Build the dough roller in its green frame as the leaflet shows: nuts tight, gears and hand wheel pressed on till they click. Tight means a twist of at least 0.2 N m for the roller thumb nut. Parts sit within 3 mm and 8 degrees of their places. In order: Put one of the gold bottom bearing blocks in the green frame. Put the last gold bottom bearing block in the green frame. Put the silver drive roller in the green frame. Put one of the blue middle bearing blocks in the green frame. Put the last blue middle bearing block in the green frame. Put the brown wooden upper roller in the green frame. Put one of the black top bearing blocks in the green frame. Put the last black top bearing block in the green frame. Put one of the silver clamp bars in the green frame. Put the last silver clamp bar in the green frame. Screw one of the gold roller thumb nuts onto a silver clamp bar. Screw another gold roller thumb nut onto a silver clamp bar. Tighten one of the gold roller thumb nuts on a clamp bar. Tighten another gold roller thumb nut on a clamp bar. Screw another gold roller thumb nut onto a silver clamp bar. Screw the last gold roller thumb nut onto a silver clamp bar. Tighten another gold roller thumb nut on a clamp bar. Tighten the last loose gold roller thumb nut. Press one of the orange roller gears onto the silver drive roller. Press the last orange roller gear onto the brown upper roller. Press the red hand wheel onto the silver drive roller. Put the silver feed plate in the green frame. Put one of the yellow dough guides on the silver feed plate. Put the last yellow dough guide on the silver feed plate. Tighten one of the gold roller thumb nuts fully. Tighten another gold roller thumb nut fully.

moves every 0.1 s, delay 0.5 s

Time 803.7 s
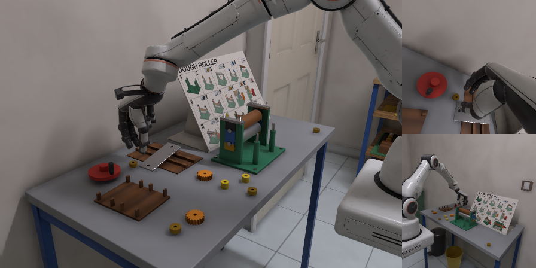C522 R454608490502600501440500580034t521539677i534594678m509594678r486557593l470556584e568497445

R498505498
R495512496
R494517495
R496517496
R498516498
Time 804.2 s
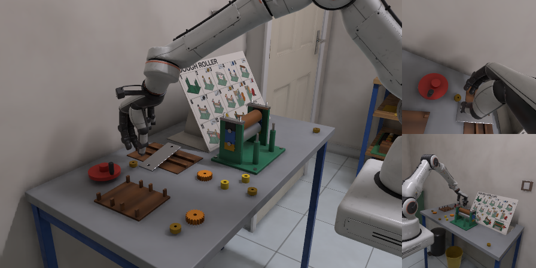C522 R454608490501600500440500580034t521539677i534594678m509594678r486557593l470556584e568496445

R500514500t500503500i499497500m500496500
R501509500t500506500i499495500m500494500
R502503500i500495500m500494500
Rt500505500i500495500m500494500
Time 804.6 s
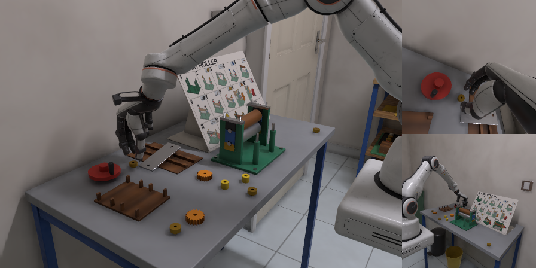C522 R452614488501600500440501580034t521539677i534594678m509594678r486557593l470556584e564500445

Rt500504500i500495500m500494500
Rt500505500i500495500m500494500
Rt499500500i500495500m500499499
R501499500t500504498i500498499m500497498
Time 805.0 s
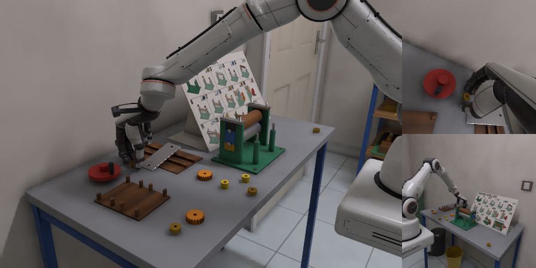C522 R451619488501600500440501580026t522543677i533591678m509589678r486557593l470556584e562502445

Rt501512496i499496498m500494497r500501497l500500498
Rt502516496i499495498m500493498r500500496l501500496
Rt501514496r500500496
R501497500m500493497r500500496l501501496
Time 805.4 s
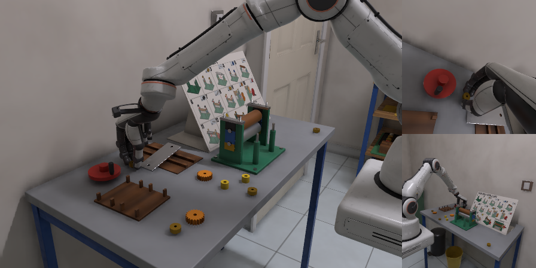C522 R451619488501600500440500580017t522546677i534585678m509584679r486557593l470556584e562502445

R503490501t501512497i498493498r500500496l501501496
R507482501r500501496
R520476503t501513497m499492497r500501496l500501497
R534475505500501500500t501513496i499494498m499493497r500501496l500501497
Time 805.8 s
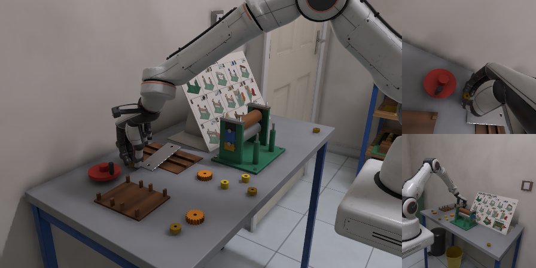C522 R451619488501600500440500580015t522548676i534585678m509584678r486557590l470556582e562502445

R542472507t501514496r499501496l500501497
R545472507499501500500t502515495i499493497m500492496r499501497l500501497
R546472507t502517495i499491497m500491496r499502498
R546472507t502518494i498491497l500501498
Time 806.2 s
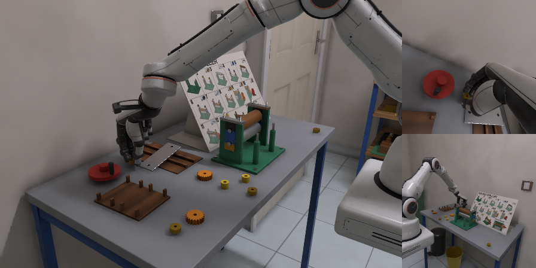C522 R453614488500600500440500580015t522547677i533585678m509583678r486557585l470557577e567497445

R545472508499501498500r500502499l500501499
R545472507r500502499
R545472507
R546472507499501499500
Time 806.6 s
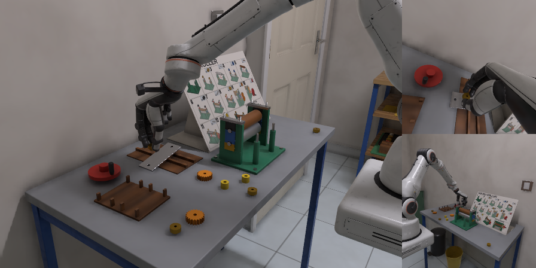C522 R471603490499600500441499581014t522548676i534585678m509583678r486558581l469559573e584485443

R546472507
R545473507
R543474506499501498500
R539477506
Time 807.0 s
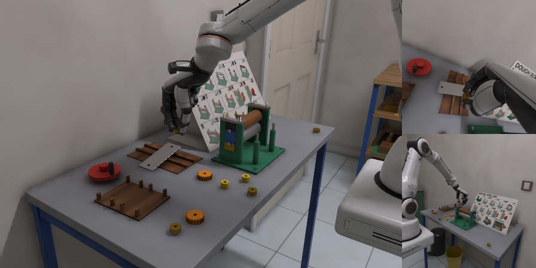C522 R490591493499600499441500581014t522548676i534585678m509583678r486560580l469560572e603477439

R527488504
R515500502
R506506501
R502503501t500512497i499494498m500494498
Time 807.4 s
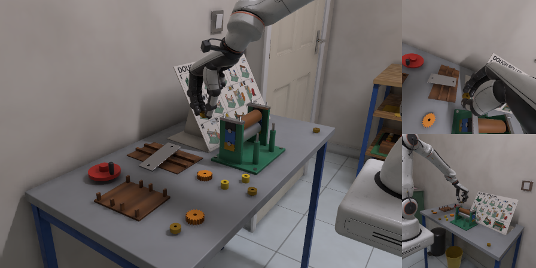C522 R509579496499600499442500582014t522548676i533585678m509583678r486561579l469560572e622473433

R502501501
hold
hold
hold
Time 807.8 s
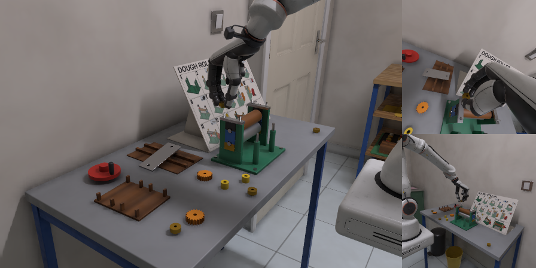C522 R519576497500600498443501582014t522548676i533585678m509583678r486561579l469560572e628473430

hold
hold
R500499500
hold
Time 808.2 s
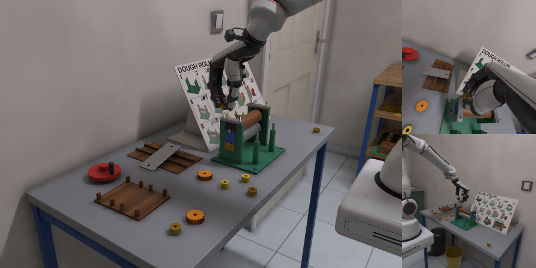C522 R519576497500600498443502582015t521548677i534585678m509583678r486561579l469560572e628473430

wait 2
R501504500502500500500
R500508500503500499500
R500510499t501513496i499493498
R501508500t501512496i499494498
hold
R502504500t501514496i498493498m500493497
Rt502516496i498492498m500492497
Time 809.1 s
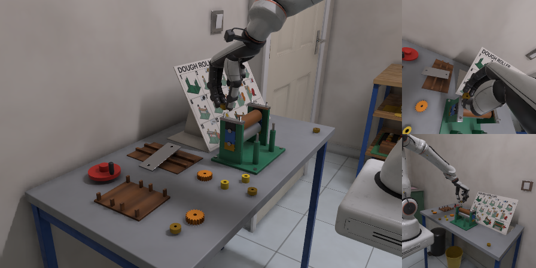C522 R519578497501600500443501582015t521548677i534585678m509583678r486561579l469560572e627473431

Rt502518494i498491497m499492496
hold
R502500501
R502496501t501517495m500492497
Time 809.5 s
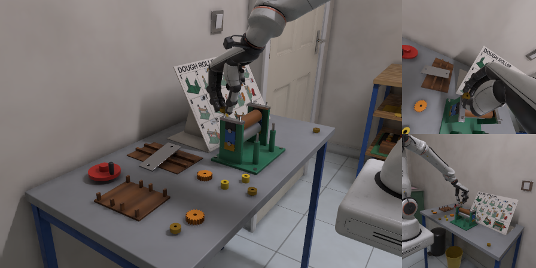C522 R519579497501600501443500582015t522548676i534585678m509583678r486561579l469560572e626473431

R501493501
R501491500t501511497i499493498m500495498
R501494500t501512497
R501497500i499494498
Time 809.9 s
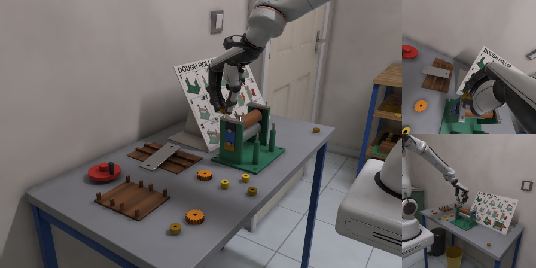C522 R519579497501600501443500582014t522548676i534585678m508582677r486561579l469560572e626473431

hold
hold
R501500500500500502500
R502500500500500504500
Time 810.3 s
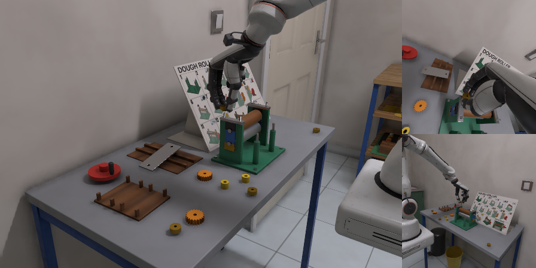C522 R519577497501600501443500582015t522548676i534585678m508583678r486561579l469560572e627473430

R502502500
R502505501
R501508500
R501507500
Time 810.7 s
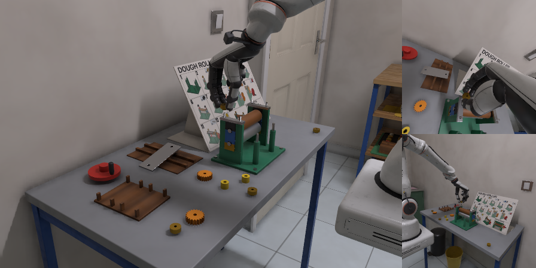C522 R519577497500600501443500582015t522548676i534585678m508583678r486561579l469560572e628473430

R500504500
hold
hold
hold
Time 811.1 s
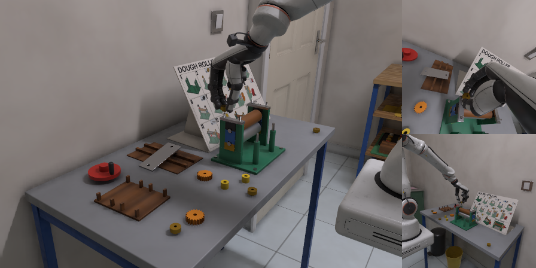C522 R519579497498600501443498582015t522548676i534585678m508583678r486561579l469560572e628473430

R501502500
R501504500499501500500
R501504500499508500500t501511497m500495498
R500501500500517500500t501510497
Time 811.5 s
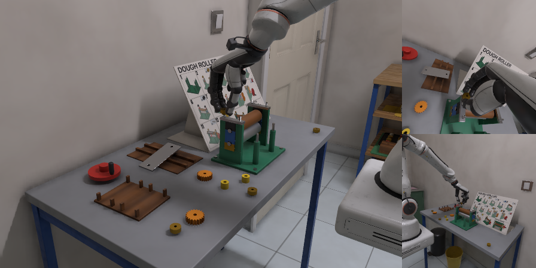C522 R519580497498600501443498582015t522548676i534585678m508583678r486561579l469560572e628473430

R499500499500528499500t501511497
R499500499499537499500t501512496i498493498
R499501500499541499500t501514496m500494498
R499501500499540498500i498492498
R499501499500534498500t501514496i498491497m500493497
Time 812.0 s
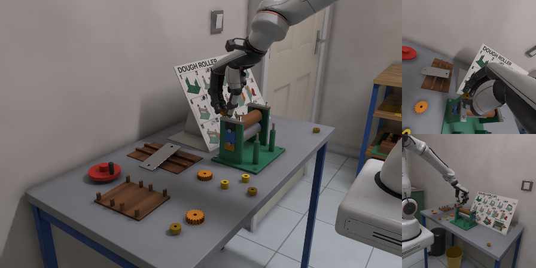C522 R519582497498600500450499587015t522548676i534585678m508583678r486561579l469560572e625473431

R499501499500526498500t501511497i499493498m500495498
R500501500499516498500t501504499i500498499m500498499
R500501501499506499500t500499500i500501500m500501500
R496501509t501499500i500502500m500501500
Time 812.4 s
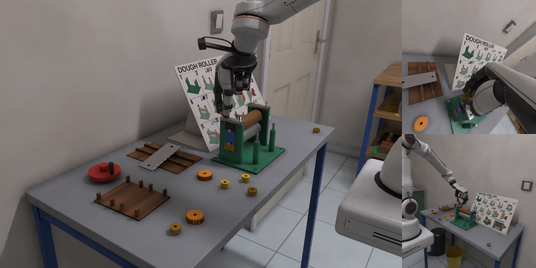C522 R519582497498600500503500600015t522548676i534585678m508583678r486561579l469560572e612474436

R492502518500498500500t501499500i500503500m500502500
R495502523t501500499i500503500m500502500
R503501524t501500499i500505500m500507500r500499502l500499502
R512499519500500500500t499501499r500496505
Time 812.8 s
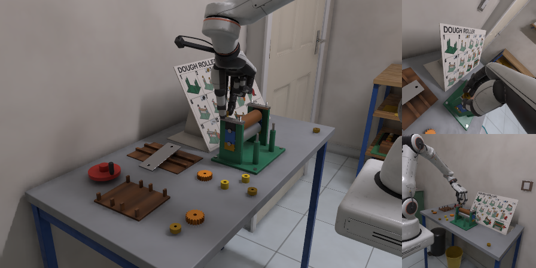C522 R519582497500600500536500593016t521547676i534585678m508584678r486561579l469560572e603476438

R519498512t498501499r500497508l501497507
R522498501t496501499l502496506
R522498492t492500499r500500504l501498507
R514498484t490495500r500500503l501499505
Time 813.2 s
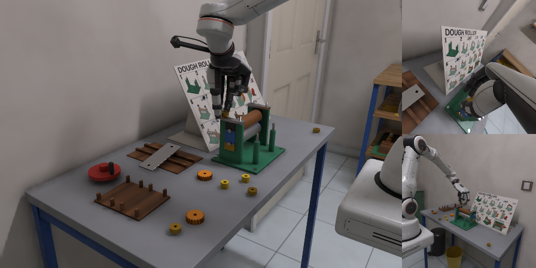C522 R516583504500600500534500594026t523540677i534588678m508586678r486561579l469560572e600478440

R505499480t492492501r500500503l500501504
R495500481t495489502r500500503l500500503
R488500485t500490503r500500503
R484501493t502492502r500500503
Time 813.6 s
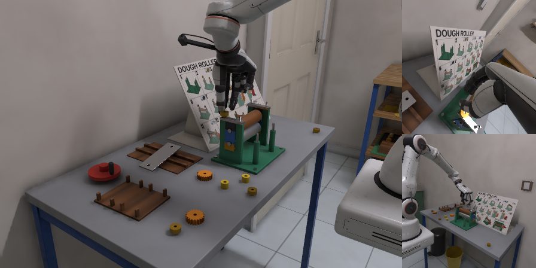C522 R523582508500600500535500594025t527546675i534592678m508592678r486557588l470555579e606476439

R483502501t504497501l501500500
R487502509t504501500
R492502515t504504500
R500500518t503505500
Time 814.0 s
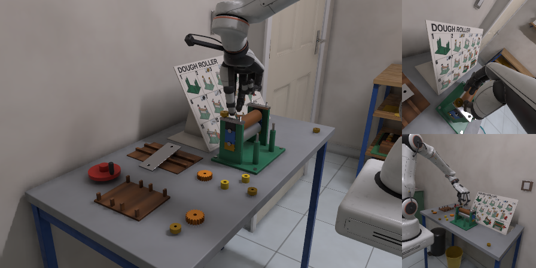C522 R524582501500600500535500594031t515540675i534592678m508592678r486557592l469556584e606475437

R507500518t502507499
R516499513t500509499
R521498505t497508499
R522497495t494506499
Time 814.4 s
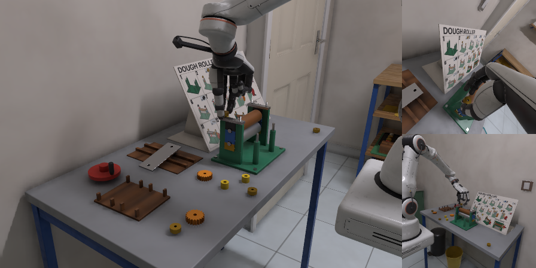C522 R517582501501600500535500594036t519534677i534592678m508592678r486557594l470555585e601477439

R518498486t491501500
R509499481t492496500
R499499480t494492501
R491499483t498490502
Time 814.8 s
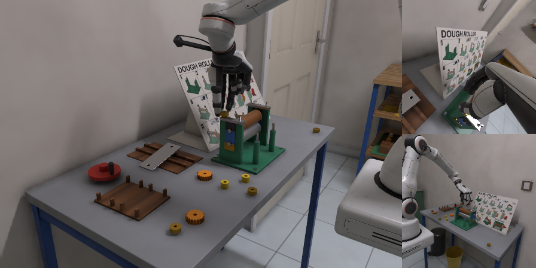C522 R520583508500600500535500594030t528541677i534592678m508592678r486557594l470555585e603477440

R485500489t501489502
R482502498t504491502
R483503506t507495501
R489502514t507499501
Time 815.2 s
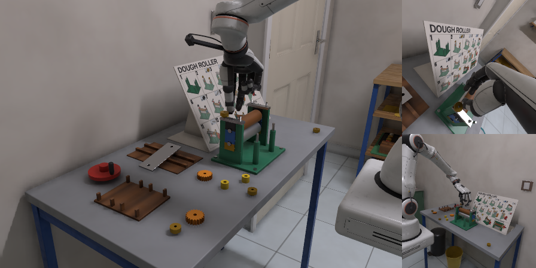C522 R525582503500600500535500594021t518549675i534592678m508592678r486557594l470555585e607475438

R497501518t505502500
R505500517t503504500
R513499514t501505499
R519497507t498505499
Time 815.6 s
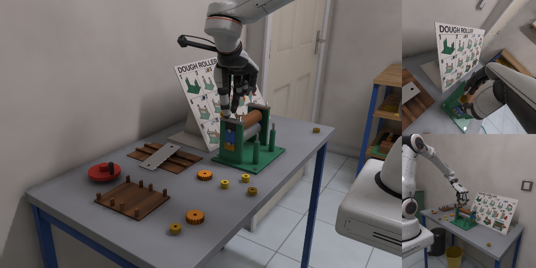C522 R519582500500600500534500594035t517536677i534592678m508592678r486557594l470555585e601477439

R522497499t496505499
R520498489t490504499
R514498481t488498500
R503499479t491493501
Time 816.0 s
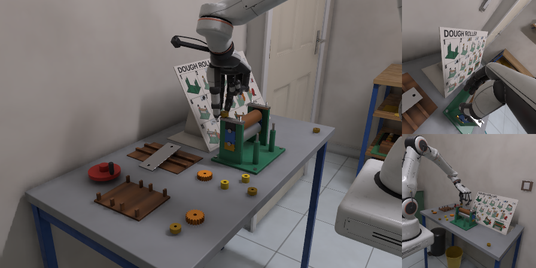C522 R518583507501600500534500594034t525536678i534592678m508592678r486557594l470555585e600477441

R493500480t494489502
R486500486t499489502
R483501493t502490502
R488501497t505494501
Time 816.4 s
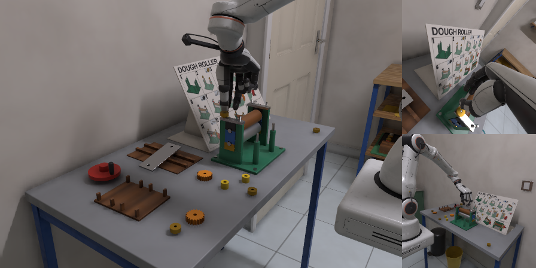C522 R525582506500600500535500594022t525549675i534592678m508592678r486557594l470555585e607475438

Rt505499500
Rt504504500
Rt502505500
hold
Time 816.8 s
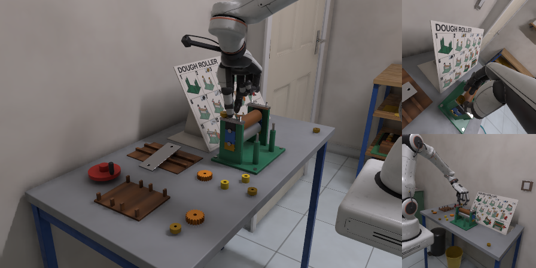C522 R521582499500600500534500594032t514539676i534592678m508592678r486557594l470555585e604476438

hold
R502492499t501503499
R502484496500501500500t501501499i500502500m501502499
R502484482499504501500
